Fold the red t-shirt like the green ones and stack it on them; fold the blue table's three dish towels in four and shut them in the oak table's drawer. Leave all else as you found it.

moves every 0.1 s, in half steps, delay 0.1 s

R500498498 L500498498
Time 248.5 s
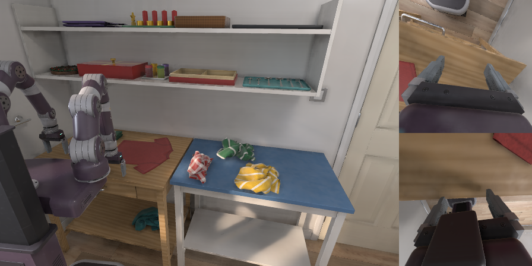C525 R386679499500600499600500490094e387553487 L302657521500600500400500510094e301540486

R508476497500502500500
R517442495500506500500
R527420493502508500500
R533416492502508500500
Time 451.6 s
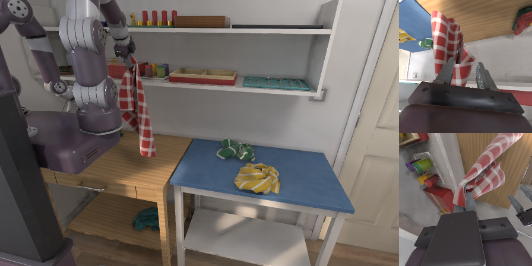C525 R415538526496581559479557421006e421466427 L381588507545564562427487567051e346484457

Re500528492 Le484508476
Re500528494 Le484510476
Re500528494 Le485510479
Re500528494 Le488510481
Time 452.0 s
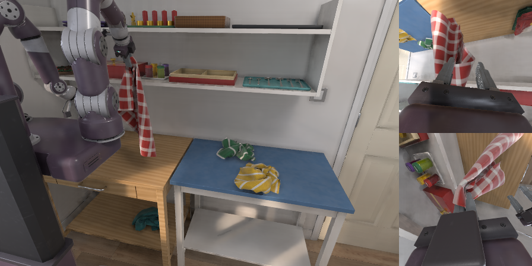C525 R415538526496581559479557421006e421472425 L381588507545564562427487567051e342486452

Re500526494 Le488510483
Re501524496 Le489508487
R499500498e501522496 L500500500e492508488
Re501520497 Le492510488
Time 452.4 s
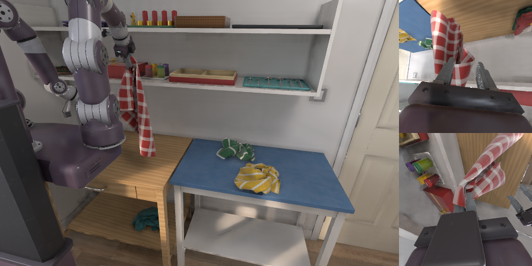C525 R415538526497581559479557421006e421478423 L381588507545564562427487567051e339488448

Re501520497 Le489510487
Re501518497 Le489510485
hold
hold
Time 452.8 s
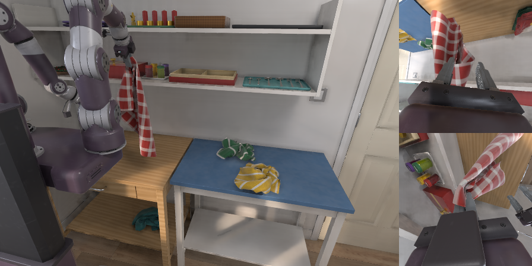C525 R415538526497581559479557421006e421482423 L381589507545564562427487567051e337490445

Re500500500 Le503500501
hold
hold
hold
L497502499
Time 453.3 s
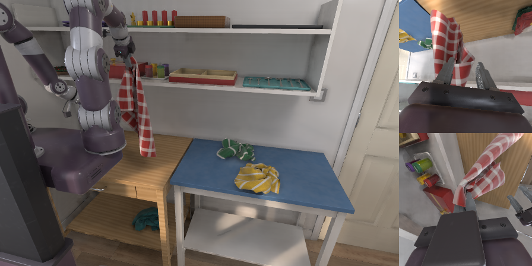C525 R415538526497581559479557421006e421482423 L381588507545564562427487567051e337490445

L490512503498510501500e505502524
Re500496500 L483524507496522499497e508502552
R500500500 L480532510492528496500
L483536512494530494500
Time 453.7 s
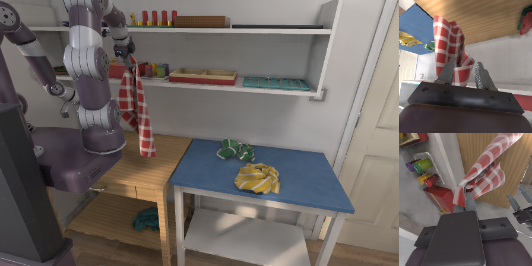C525 R415538525497581559479557421006e421482423 L379592508552565555434489574048e338490450

L487536512495530491500
L489538512497530490497
L492538513498530488500
L493540513500528485500
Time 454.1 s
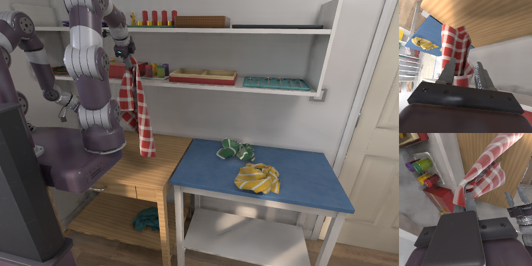C525 R415539526497581559479557421006e421482423 L377599511565564542450495586045e335496468

L496542514502528485500
L499542517503526482497
L502542518503526482500
L502544518505526482500
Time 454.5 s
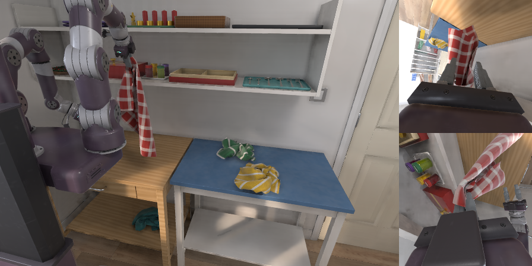C525 R415539526497581559479557421006e421482423 L376609515581553524471500596042e330509486

L506548527503526484500
L512554538501526489500
L520558550500524492500
L525560561501524489500
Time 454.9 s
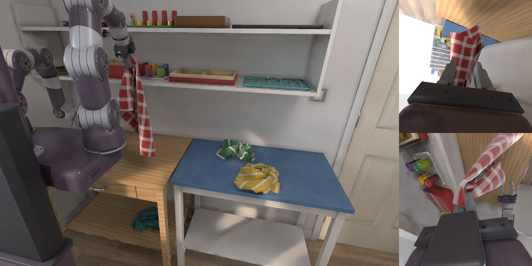C525 R415539526497581559479557421006e421482423 L378620523590544507492501600042e326527499

L529560566502524487500
L530558564502524485500
L531550551499522484500
L530540537499520484500
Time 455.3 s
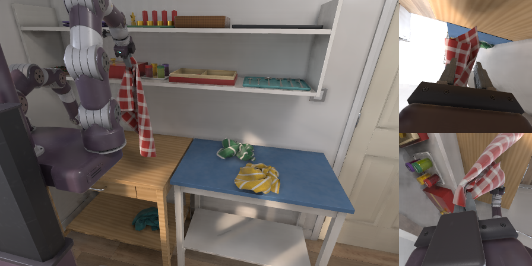C525 R415539526497581559479557421006e421482423 L384633537593534488512501599042e329551510

L531530520501512489500
L535522506
L542516501
L549512497
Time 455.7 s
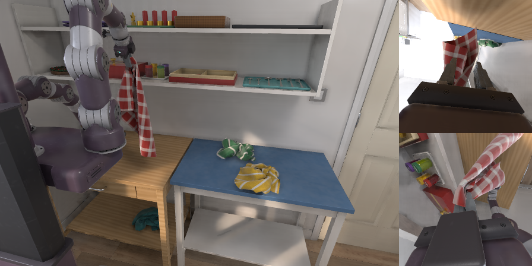C525 R415539526497581559479557421006e421482422 L389640541594528480521500598042e333569512

L555510493
L554504492
L536502493
hold
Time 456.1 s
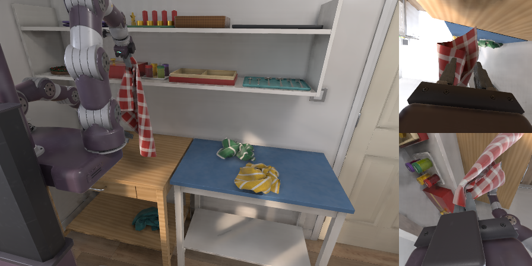C525 R415539526497581559479557421006e421482423 L402643539594528481520500598042e340571511

hold
hold
hold
hold
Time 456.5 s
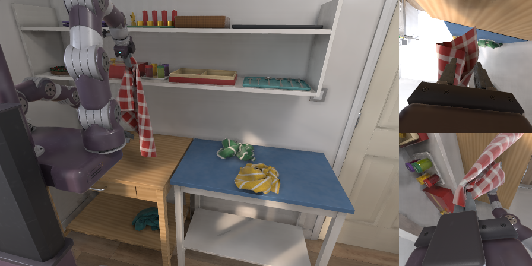C525 R415539526497581559479557421006e421482423 L402643539594528481519500598042e341571511

hold
hold
hold
hold
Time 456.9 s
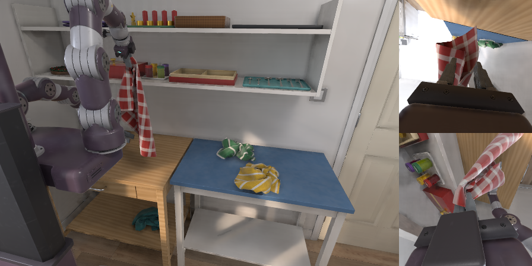C525 R415539526497581559479557421006e421482423 L402643540594528481519500598042e341571511

hold
hold
L510500493500500500496
L522502489500500500492
L526502488
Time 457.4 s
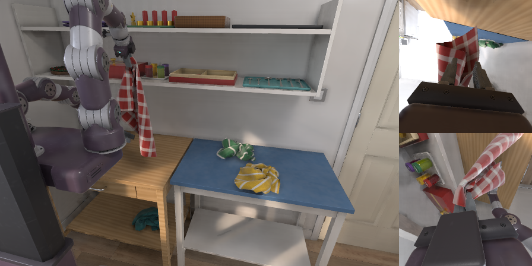C525 R415539526497581559479557421006e421482423 L403643539594528481519500598034e341571510

L526504488500500500496
L524504490
L524504490
L524504490
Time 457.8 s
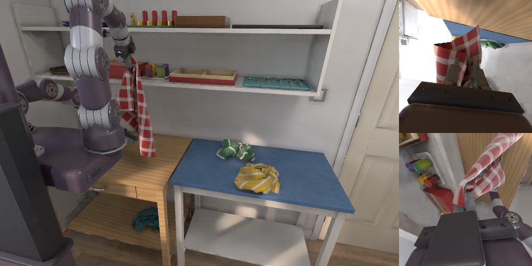C525 R415539526497581559479557421006e421482423 L409644537594528481519500598030e345572510

L525504492
L523504493
L523504493
L523504493
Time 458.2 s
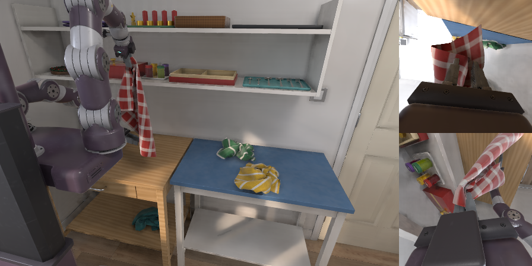C525 R415539526497581559479557421006e421482423 L414645536594528481520500598030e348574509

L520504492
L513502494
hold
hold
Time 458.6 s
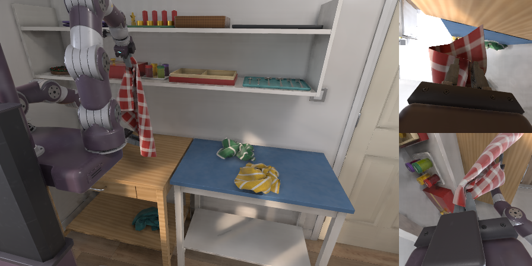C525 R415539526497581559479557421006e421482423 L418647535594528481519500598030e351575508

hold
hold
hold
L499498498500500500490
hold
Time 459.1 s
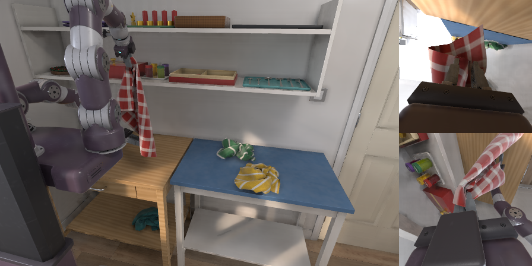C525 R415539526497581559479557421006e421482423 L418646535594528481519500598030e351575508

hold
hold
L499498498500500500490
hold
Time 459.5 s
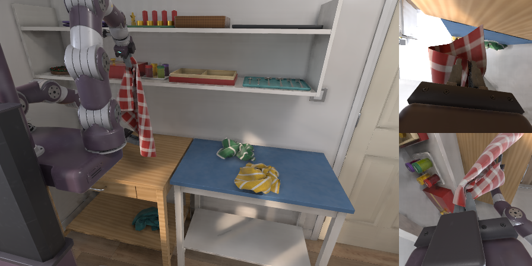C525 R415539526497581559479557421006e421482423 L418646535594528481519500598010e351575508

L499498498502500499495
L499498498502500499495
hold
hold
